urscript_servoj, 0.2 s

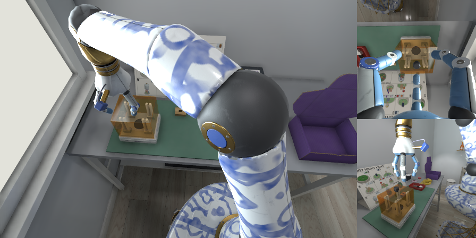R joints -60 25 9 75 -4 79 -7, 265 464 268, 2 3 -100, 24 97 3, 70, tips 0 -43 147, 37 21 147, -37 22 147. Torso joints 467. Camera 6 177 699, 52 20 -83, 36 -93 0
servoj([-1.0528, 0.4367, 0.1544, 1.3057, -0.0756, 1.3734, -0.1248])
rq_move(130)
set_thumb([0.000, -0.043, 0.147])
set_index([0.037, 0.021, 0.147])
set_middle([-0.037, 0.022, 0.147])
set_torso([0.467])

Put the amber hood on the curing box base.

servoj([-1.0537, 0.4336, 0.1559, 1.3079, -0.0736, 1.3786, -0.1228])
set_index([0.037, 0.021, 0.146])
set_middle([-0.037, 0.021, 0.147])
